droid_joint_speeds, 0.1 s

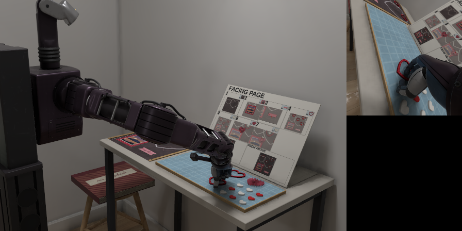R joints 75 92 -100 97 117 -36 -49, 395 -418 10, 0 -1 -100, 83 56 -1, 9, tips 15 24 91, 15 55 91, 6 36 62, -8 34 55, -18 32 50. Torso joints 598. Base. Camera -481 -1122 564, 67 69 -27, 72 -69 1

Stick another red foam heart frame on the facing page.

[0.00, 0.00, 0.00, 0.00, 0.00, 0.00, 0.00, 0.97, 0.000, 0.026, 0.000, 0.006, -0.025, 0.000, 0.000, 0.000, 0.000, 0.000, 0.000, 0.000, 0.000, 0.000, 0.000, 0.000, 0.000, 0.000, 0.00]
